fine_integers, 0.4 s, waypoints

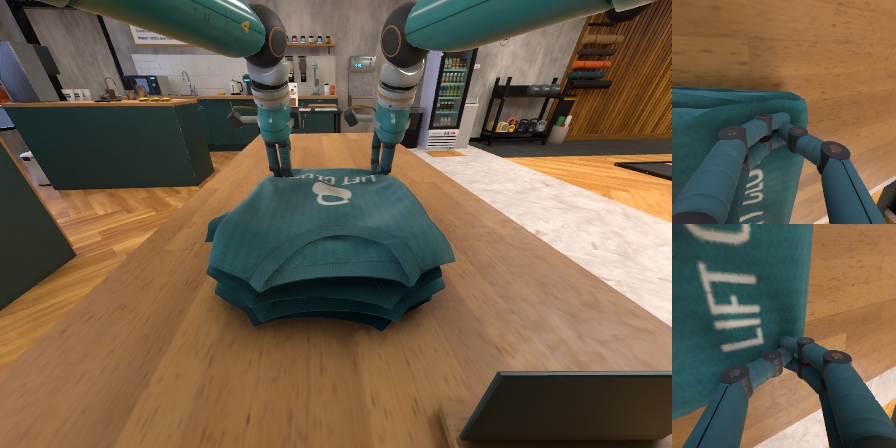R 700 -95 83, 38 1 -92, 92 -1 38, 0, tips 0 2 143, 12 3 145, -12 3 145. L 707 109 81, 37 1 -93, 93 -1 37, 0, tips 0 0 143, 12 -2 145, -12 -2 145. Base. Head 0 30. Camera 198 0 242, 87 0 -50, 0 -100 0
70015,-9520,8251,20234,20008,4138,0,0,183,14280,1152,342,14494,-1152,325,14536,70669,10860,8135,20266,20178,3967,0,0,35,14304,1152,-186,14474,-1152,-215,14493,0,0,0,2,5243

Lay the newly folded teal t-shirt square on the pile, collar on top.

70011,-9526,11421,20234,20007,4141,10362,0,-6647,14910,1152,6102,15064,-1152,6469,14974,70736,10859,11207,20270,20189,3953,10483,0,6891,14791,1152,-6186,15018,-1152,-6582,14911,-1,12,0,-4,5242
